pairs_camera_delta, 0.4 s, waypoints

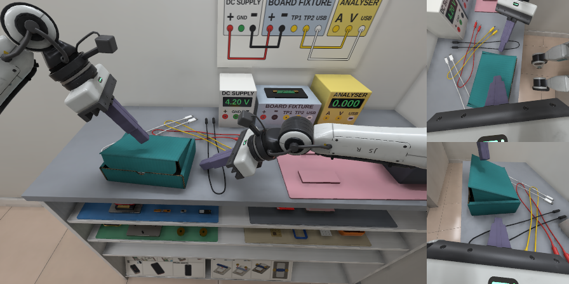R -22 63 543, -71 29 64, 37 -61 70, 0. L -173 -13 468, 41 62 67, 24 64 -73, 0. Base. Camera 1278, 0 -75 -66

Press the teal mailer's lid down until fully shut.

R: position x=+0 y=+0 z=+0 rotation rx=-0.1 ry=+0.0 rz=-0.1 | L: position x=-6 y=+10 z=+4 rotation rx=+0.0 ry=+0.2 rz=+0.2 | base forward=+0 left=+0 turn_left=+0.0
